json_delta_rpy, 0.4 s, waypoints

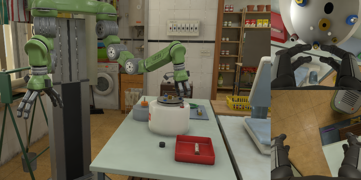R 511 -379 207, 0 -1 -100, -38 92 -1, 126, tips 19 -86 139, 18 86 140, -18 86 139, -18 -86 139. L 638 326 191, 11 16 -98, -84 54 -1, 20, tips 18 18 131, 18 -18 131, -18 -18 131, -18 18 131. Base. Camera 1479 -674 503, -76 61 -21, 62 78 1

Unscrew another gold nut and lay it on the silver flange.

{"right": {"position": {"x": 0.2, "y": -0.3, "z": -0.2}, "thumb": {"thumb_x": 0.0, "thumb_y": -0.1, "thumb_z": 0.4}, "index": {"index_x": 0.0, "index_y": 0.4, "index_z": -0.2}, "middle": {"middle_x": 0.0, "middle_y": 0.3, "middle_z": -0.6}, "ring": {"ring_x": 0.0, "ring_y": 0.3, "ring_z": -0.4}}, "left": {"position": {"x": 7.9, "y": -13.3, "z": -0.1}, "rotation": {"roll": 0.4, "pitch": 0.1, "yaw": -51.0}, "thumb": {"thumb_x": 0.0, "thumb_y": -0.1, "thumb_z": 0.1}, "index": {"index_x": 0.0, "index_y": -0.9, "index_z": 0.0}, "middle": {"middle_x": 0.0, "middle_y": 0.8, "middle_z": -0.2}, "ring": {"ring_x": 0.0, "ring_y": -0.8, "ring_z": -0.2}}, "base": {"forward": -0.4, "left": 0.0, "turn_left": 0.0}}
